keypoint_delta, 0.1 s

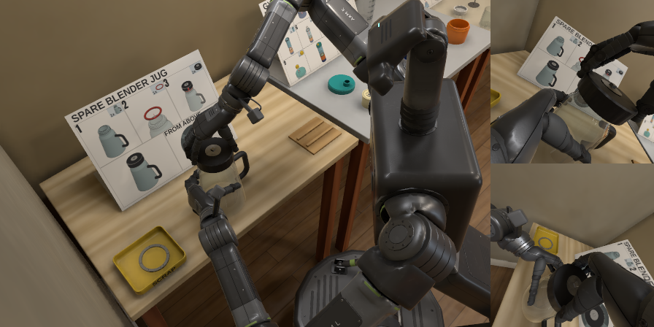R -133 743 696, -3 100 -1, -95 -3 -30, 92, tips 13 -8 124, 21 99 126, 5 100 126, -12 96 122, -28 95 107. L -140 840 692, 37 36 86, 92 0 -40, 96, tips 15 13 123, 21 -105 124, 4 -106 125, -12 -106 121, -28 -97 106. Base. Camera 940, -6 75 66, 100 8 0

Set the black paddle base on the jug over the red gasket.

R497504498488500454510501553t501530503i498486503m501487501r500496501l500502500 L502500501493500504506500498t500463505i499519504m500515501r500506502l499499500 B500500500
